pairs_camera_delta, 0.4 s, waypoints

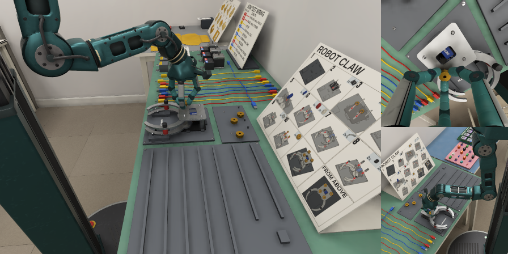R -23 -83 762, 2 81 58, -91 26 -33, 19, tips 0 -17 152, 16 9 152, -16 9 152. Base. Camera 446, -2 -81 -58

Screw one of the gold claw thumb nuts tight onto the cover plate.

position x=-1 y=+2 z=+1 rotation rx=-0.1 ry=+7.5 rz=+5.8 grip=-15 thumb thumb_x=+0 thumb_y=+9 thumb_z=-5 index index_x=-12 index_y=-7 index_z=-7 middle middle_x=+13 middle_y=-7 middle_z=-7 | base forward=+0 left=+0 turn_left=+0.0
